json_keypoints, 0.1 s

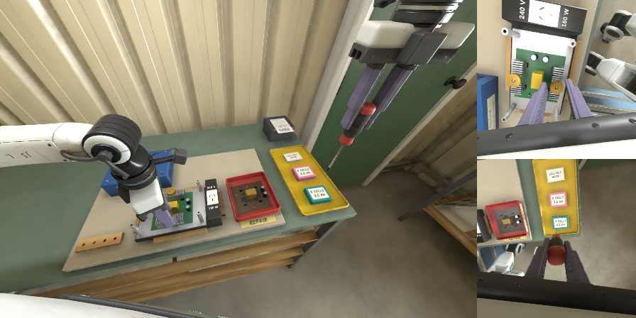R 485 -202 309, 0 0 -100, 8 -100 0, 29. L 318 229 85, 0 0 -100, -79 -61 0, 37. Base. Head 8 45. Camera 151 11 498, 70 10 -71, 14 -99 0
{"right": {"points": [485.3, -201.8, 428.9, 483.2, -177.9, 308.9, 487.2, -226.3, 309.0]}, "left": {"points": [318.1, 228.6, 205.3, 294.9, 211.3, 85.4, 340.1, 246.0, 85.2]}, "base": [0.0, 0.0, 0.000], "head": [0.138, 0.787]}

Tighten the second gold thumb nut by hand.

{"right": {"points": [485.0, -202.1, 429.3, 484.1, -192.4, 309.2, 485.8, -212.3, 309.3]}, "left": {"points": [318.0, 228.8, 205.2, 306.2, 202.4, 85.3, 328.9, 254.6, 85.1]}}
